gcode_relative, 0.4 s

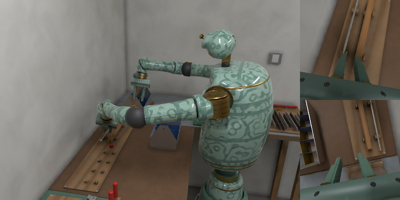R 567 -157 171, 2 36 -93, 98 18 9, 38. L 637 98 71, 28 -49 -83, -96 -22 -19, 20. Base. Camera -59 1295 786, 33 -87 -37, -93 -36 1

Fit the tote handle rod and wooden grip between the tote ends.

T1 G91 G1 X54.4 Y60.5 Z-38.7 A-2.5 B-2.8 C0.1 S38.4
T2 G91 G1 X16.3 Y-20.3 Z-12.4 A0.6 B-4.1 C-1.9 S20.0
